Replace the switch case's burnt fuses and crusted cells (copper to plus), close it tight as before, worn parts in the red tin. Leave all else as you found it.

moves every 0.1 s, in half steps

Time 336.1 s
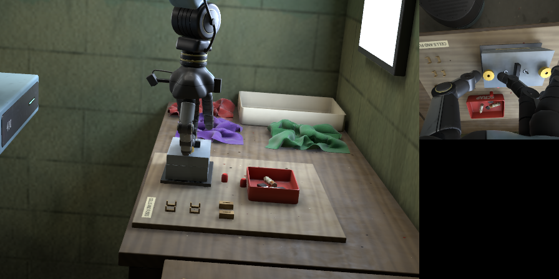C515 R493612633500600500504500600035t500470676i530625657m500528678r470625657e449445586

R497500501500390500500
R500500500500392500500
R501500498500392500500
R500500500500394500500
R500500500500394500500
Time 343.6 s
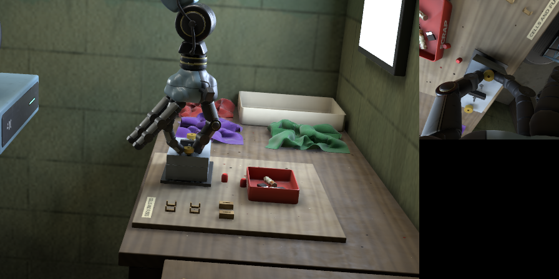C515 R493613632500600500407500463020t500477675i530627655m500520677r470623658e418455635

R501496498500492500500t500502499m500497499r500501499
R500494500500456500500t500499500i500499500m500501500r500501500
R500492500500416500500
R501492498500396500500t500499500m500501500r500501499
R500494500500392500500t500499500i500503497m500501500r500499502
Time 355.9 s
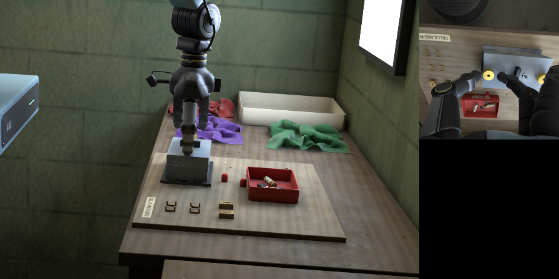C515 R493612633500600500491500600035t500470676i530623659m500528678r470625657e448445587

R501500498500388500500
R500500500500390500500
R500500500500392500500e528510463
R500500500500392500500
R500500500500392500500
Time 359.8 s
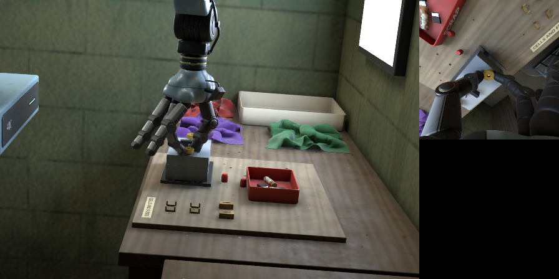C515 R492613633500600500415500447020t500477675i530620661m500520677r470618663e467455563

R501500498500604500500
R501500498499606502500
R499500497499608502500
R499500497500608500500
R499500497500608500500
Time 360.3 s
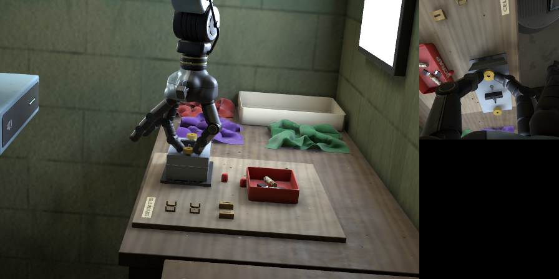C515 R493613633500600500404500529020t500477675i530620661m500520677r470618663e458449575

R499500497500610500500
R497500497501612503500
R497500497501612503500e466488547
R497500497499612502500
R496500499500614500500
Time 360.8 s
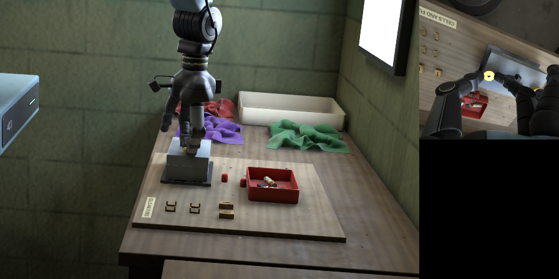C515 R493613633500600500482500598020t500477675i530620661m500520677r470618663e450446586

R496500499500614500500
R496500499500614500500
R496500501499614502500
R496500501502614501500
R496500501502614501500
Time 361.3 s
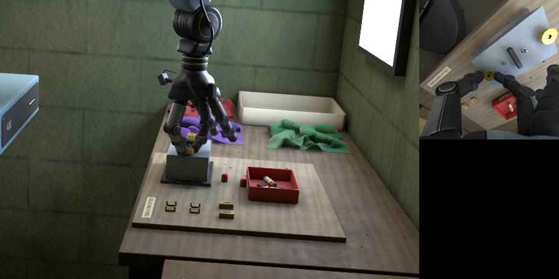C515 R493613632500600500575500567020t500477675i530620661m500520677r470618663e443445597

R496500501500614500500
R495500502499614502500
R497500503500614500500
R497500503500614500500
R497500503500614500500
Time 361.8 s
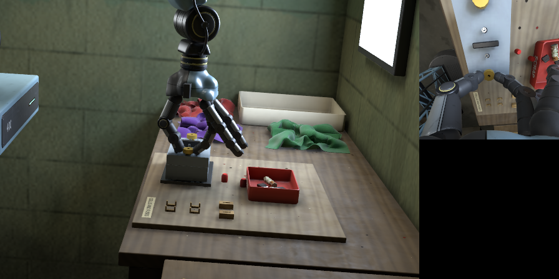C515 R493613632500600500596500471020t500477675i530620661m500520677r470618663e436446607

R497500503500614500500
R497500501500612500500
R499500502500610500500
R499500502500610500500
R499500502500610500500
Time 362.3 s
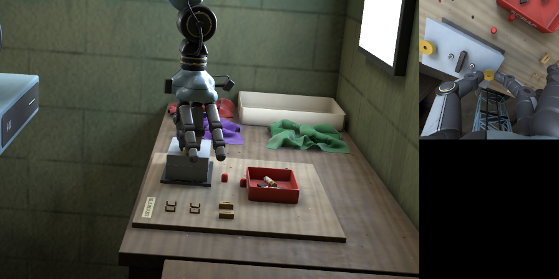C515 R492613632500600500527500404020t500477675i530620661m500520677r470618663e429448618

R499500502500608500500
R500502500500608500500
R502502501500608500500
R500500500500606500500
R501500498500604500500
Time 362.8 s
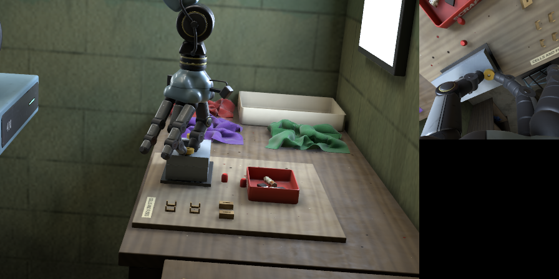C515 R492613633500600500435500424019t500477675i530620661m500519677r470618663e421452629

R501502496500600500500
R501502498500566500500e480522537
R500502500500528500500
hold
hold
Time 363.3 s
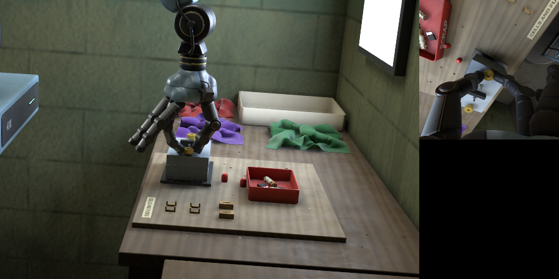C515 R493613632500600500407501464018t500477675i530620661m500519677r470618663e417456636

Rt500509497i500504496m500485494r500503498
Rt500503499i500502499m500494498r500501499
Rt500499500i500499501m500501500r500500499
Rr500499501
Rt500499500r500497503
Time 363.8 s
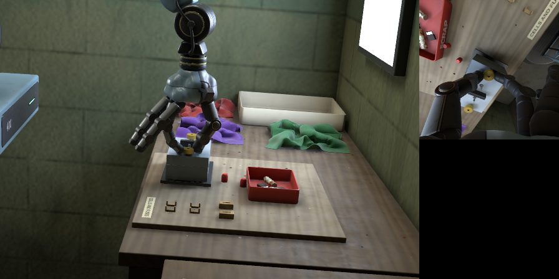C515 R493613632500600500407501463022t500476675i530620661m500521677r470618662e417456636

Rt500499500m500501500
Rt500497500m500502500r500499500
Rt500494500i500502498m500506500r500504497
Rt500494500i500504497m500506500r500507495
Ri500504497r500506495
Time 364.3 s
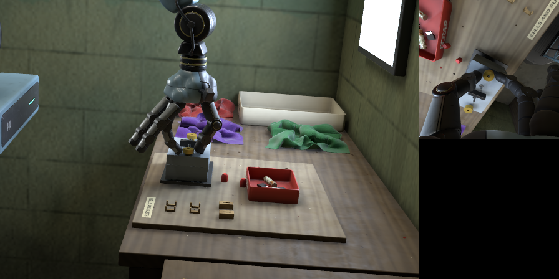C515 R493613632500600500407500463031t500471675i530621660m500525677r470620661e417456636

Rt500499501i500503498m500503501r500504497
R500496500i500501499
R500492500m500502501r500503497
R500486500i500501499
R503478499500498500500i500503497
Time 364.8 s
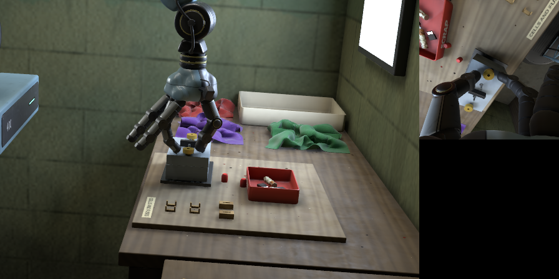C515 R493612633500600500407500463035t500470676i530622659m500528678r470624658e416455636

R516472504500482500500
R533470510499462502500
R554482515500436500500
R571494521500414500500
R575516521500406500500
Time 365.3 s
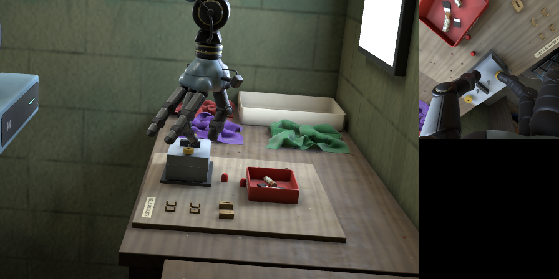C515 R503607635500600500431500428036t500470676i530622659m500528678r470624657e422454631

R571546521500410500500
R554566515501434498500
R531568509501468498500
R509554503
R500534500
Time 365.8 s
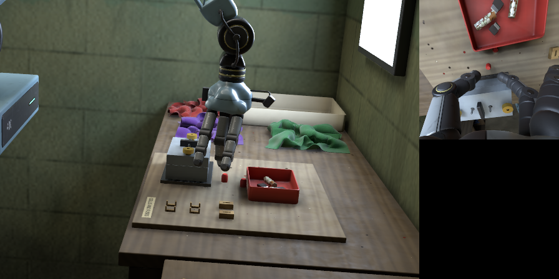C515 R514620639499600499472499404036t500470676i530622659m500528678r470624657e439463633

R501516498
hold
hold
R498500499
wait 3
R502502501t500504500i500502498m500496500
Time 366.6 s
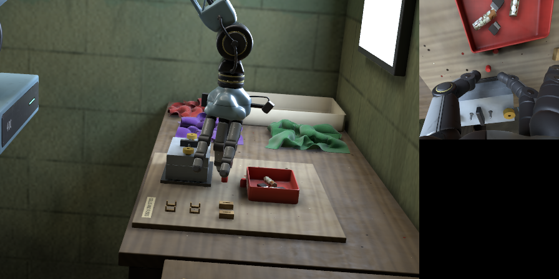C515 R514623639500600500472500404036t500470676i530622659m500528678r470624657e440464633

R504506501t500505500m500495500
R502510501t500502500m500498500
R501510498t500505499i500502498m500494498r500499501
R501510498t500502500i500503497m500498500r500501500
R500510500t500504499i500503497m500494499r500499501
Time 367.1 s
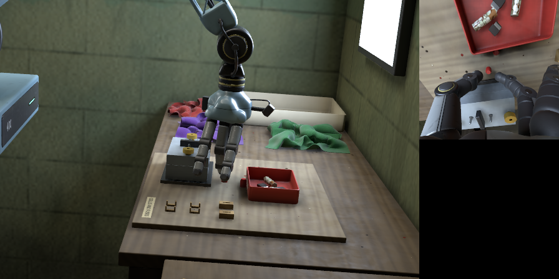C515 R515625639500600500472500404024t500475676i530621661m500522677r470625657e442466634

R500514500t500509497i500500499m500488496r500495505
R501514498t500499500i500505496m500501500r500500499
R501516498t500498501i500503497r500502498
R500516500i500506494
R500514500m500503501
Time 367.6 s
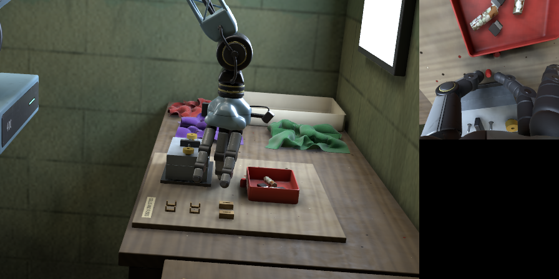C515 R515629639500600500472500404022t500476676i530619662m500522677r470624657e444468634

R500510500i500505496
R500508500
R498506499
Ri500504496
Rt500499500
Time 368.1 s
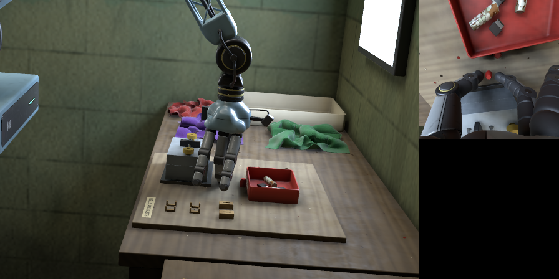C515 R515630639500600500472500404023t500476676i530622659m500522678r470624657e445469635

Rt500499500
Ri500504496
Rt500501500i500503497m500499500
R500500500t500504500m500496500
hold
R500498500t500504500m500496500
Rt500504500m500496500
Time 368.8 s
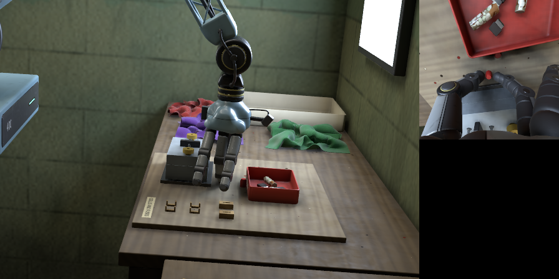C515 R515630639500600500472500404017t500479676i530620661m500519678r470624657e444469635

Rt500504500m500496500
Rt500504500m500496500
Rt500502499m500497499
Rt500506497i500501499m500489495r500495504
Rt500511495i500497502m500482492r500493506
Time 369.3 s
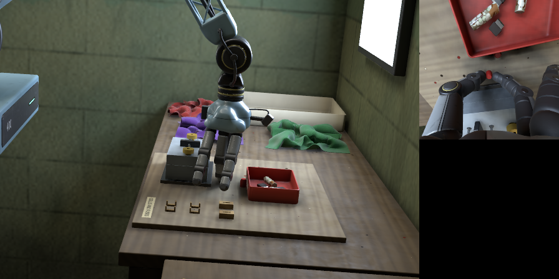C515 R515630639500600500472500404011t500482675i530620661m500516678r470623658e444469635

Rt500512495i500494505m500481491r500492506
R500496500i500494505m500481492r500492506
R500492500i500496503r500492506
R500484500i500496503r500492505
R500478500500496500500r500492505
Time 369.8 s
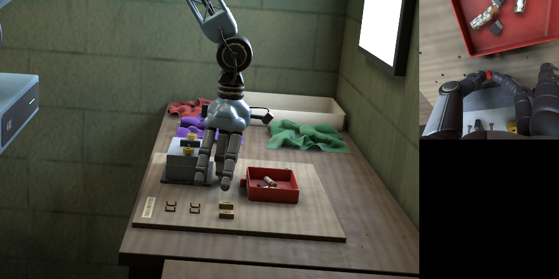C515 R515629639500600500472500404009t500483675i530611668m500515677r470611667e444468634

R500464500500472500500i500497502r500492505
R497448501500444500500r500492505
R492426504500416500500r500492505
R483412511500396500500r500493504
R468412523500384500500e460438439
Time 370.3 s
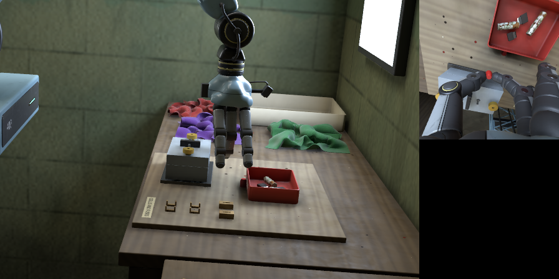C515 R513613640500600500527500404009t500483675i530608670m500515677r470599675e439456624

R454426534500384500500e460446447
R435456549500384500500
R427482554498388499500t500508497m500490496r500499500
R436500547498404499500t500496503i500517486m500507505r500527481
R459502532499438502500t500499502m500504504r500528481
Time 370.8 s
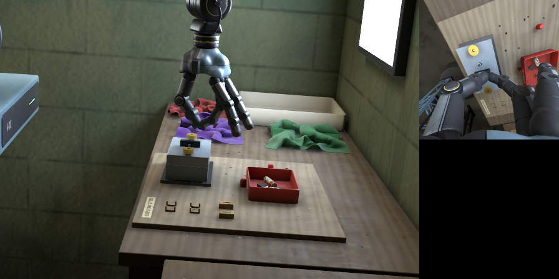C515 R498603652501600500596499471000t500487674i530611668m500507675r470602673e431447614

R483502511501474503500t500500502m500501503
R497502501t500503501m500497501
Rt500504500
R500500500500500500500t500499500m500503500
R512496502t500495500m500507500
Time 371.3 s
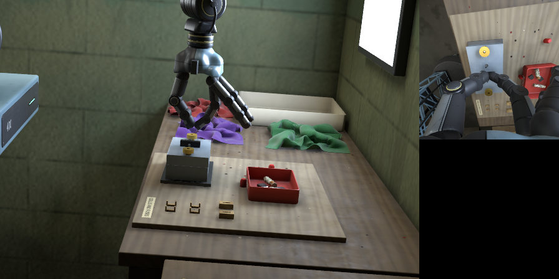C515 R496604653500600500598500483000t500487676i530625657m500509679r470624657e431446613

R527492508t500492500m500510500
R550492514t500490500m500511500
R571494521t500492500m500508500
R587496525
R592498527t500497500
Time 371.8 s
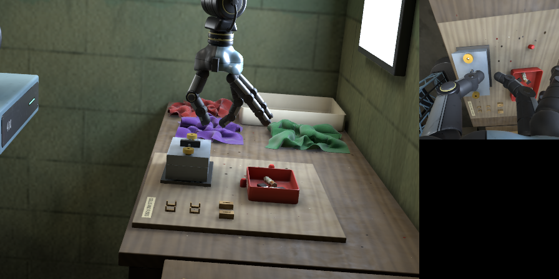C515 R510602658500600500599500483022t500477676i530625657m500521678r470624657e438451616

R596502528
R596506528
R594518528
R589532526
R575554521
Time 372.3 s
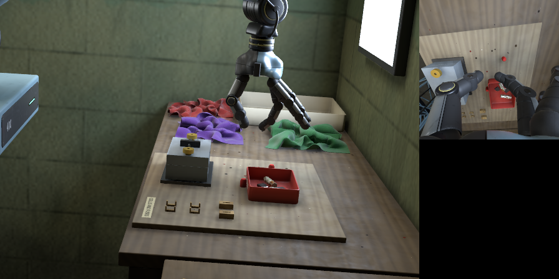C515 R534605665499600500599501483024t500475676i530625656m500522678r470624657e453465622

R560572517
R536574511
R517562506
R506540502
R500524500
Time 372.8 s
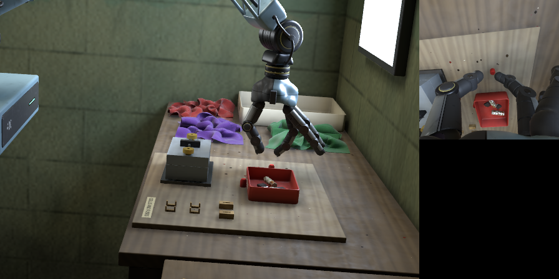C515 R543621667499600500599500483024t500475676i530625656m500522678r470624657e463479627

R500510500
hold
hold
hold
hold
R507526488
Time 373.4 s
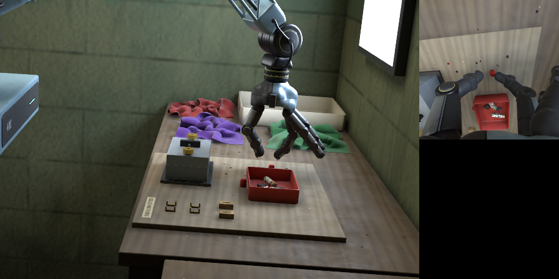C515 R543623668500600500599500483024t500475676i530625656m500522678r470624657e464479627

R513548475
R512546479
R505520491
R498506499
R500506500
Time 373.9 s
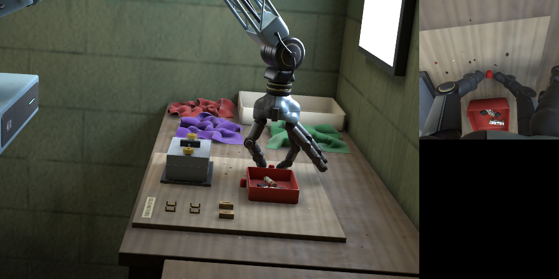C515 R545630664500600500599500483024t500475676i530625656m500522678r470625657e467483627

hold
R500504500
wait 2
R500502500t500503500m500496500
R500500500t500505500m500494500
hold
R500498500t500505500m500494500
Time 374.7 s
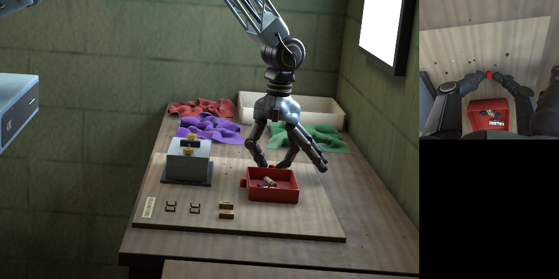C515 R545631664500600500599500483016t500478676i530625656m500517678r470624657e468483627

Rt500505500m500494500
Rt500505500m500494500
R500500500t500502499i500499501m500495498r500499501
Rt500505498i500495504m500491496r500494505
Rt500505497i500493506m500490495r500493506
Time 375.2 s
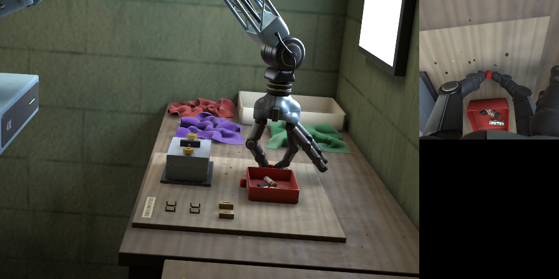C515 R545630664500600500599500483011t500480676i530623658m500514679r470623658e467483627

Rt500507498i500492506m500489496r500492506
Rt500507498i500492506m500490496r500492506
Ri500492506r500492506
Ri500492505r500492505
Ri500492505r500492505
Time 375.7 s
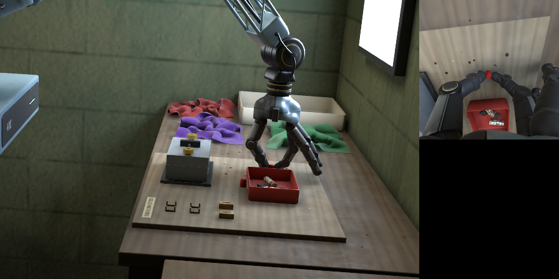C515 R545630664500600500599500483010t500481676i530611667m500514678r470611668e467483627

R500496500i500492505r500492505
R500494500i500493504r500492505
R500488500i500493504r500492505
R500480500i500493504r500494503
R498464499i500494503
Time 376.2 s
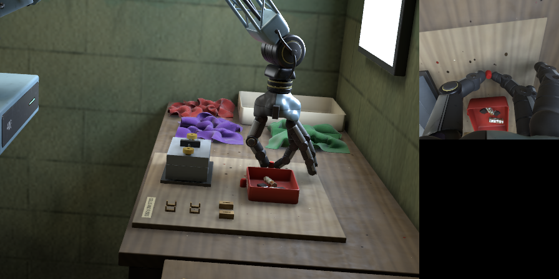C515 R545628664500600500599500483010t500481676i530600673m500514678r470599675e467482626

R492446497500498500500i500494503
R482426496500496500500r500498501
R467414492500494500500
R447416489
R426432486497496501500e436430483
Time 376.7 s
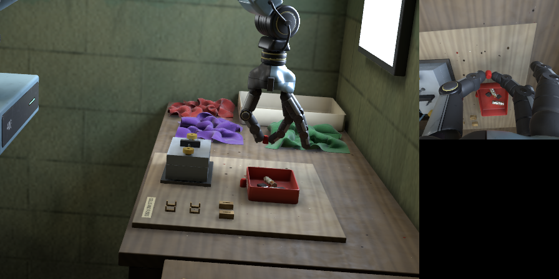C515 R539610663501600501599499486010t500481676i530595676m500514678r470596676e457468621

R412454485497494501500e433436486
R402472484499494502500e436442483
R399488480499494502500
R397496480
R396502481499496502500
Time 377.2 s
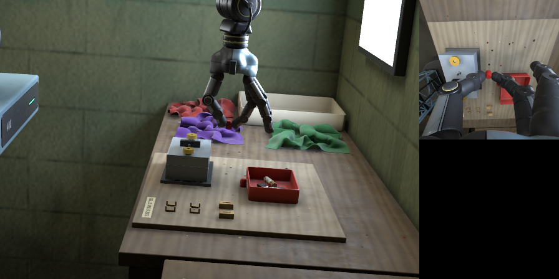C515 R517603659501600500600499490010t500481676i530595676m500514678r470596676e441453617

R400502483499494502500
R416504485
R436504488499496502500
R462506493
R481504495
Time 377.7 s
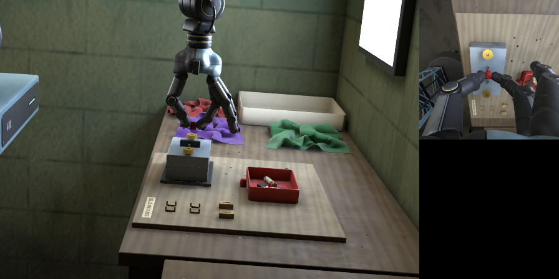C515 R495604655500600500600500494010t500481676i530595676m500514678r470596676e432446613

R492504497
hold
R500500500
hold
hold
R503518497
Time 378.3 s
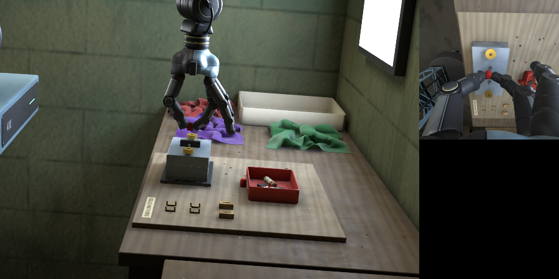C515 R493605655500600500600500494010t500481676i530595676m500514678r470596676e432446613

R508532496
R505532498
R503518499
R498510499501498498500
R500510500
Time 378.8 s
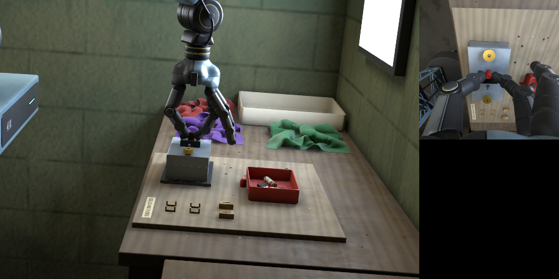C515 R494611654500600500600500495010t500481676i530595676m500514678r470596676e435449616

hold
hold
hold
R500504500
R500508500
